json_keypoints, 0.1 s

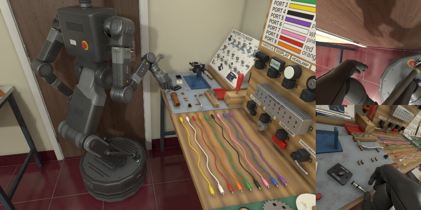R 250 -329 858, 21 2 -98, -9 -100 -4, 9, tips 17 29 106, 18 63 107, 7 43 74, -10 40 66, -22 39 59. L -70 258 531, -11 -55 -83, 5 -84 54, 96, tips 15 12 123, 21 -106 124, 4 -106 125, -13 -107 122, -28 -104 102. Base. Camera -747 -974 1484, 69 49 -54, 58 -82 0
{"right": {"points": [225.5, -330.6, 975.1, 251.7, -314.2, 858.2, 249.1, -343.0, 857.2], "thumb": [17.1, 29.1, 105.8], "index": [17.8, 63.0, 107.0], "middle": [6.5, 43.1, 74.2], "ring": [-9.9, 40.3, 65.6], "little": [-21.7, 39.1, 59.2]}, "left": {"points": [-57.1, 323.2, 631.0, -67.1, 209.0, 562.9, -73.1, 306.1, 499.7], "thumb": [15.1, 12.0, 123.1], "index": [21.1, -105.7, 124.2], "middle": [4.0, -106.2, 125.3], "ring": [-12.5, -106.9, 121.6], "little": [-28.1, -104.4, 102.2]}, "base": [0.0, 0.0, 0.000]}

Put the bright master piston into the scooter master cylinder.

{"right": {"points": [218.6, -320.0, 969.0, 253.0, -313.3, 853.4, 246.1, -341.1, 853.3], "thumb": [18.1, 30.0, 106.1], "index": [17.7, 63.0, 106.8], "middle": [6.5, 43.1, 74.3], "ring": [-10.3, 40.2, 65.3], "little": [-21.6, 39.4, 58.8]}, "left": {"points": [-57.3, 323.6, 630.7, -67.3, 209.4, 562.7, -73.3, 306.5, 499.5]}, "base": [0.3, 0.0, 0.000]}
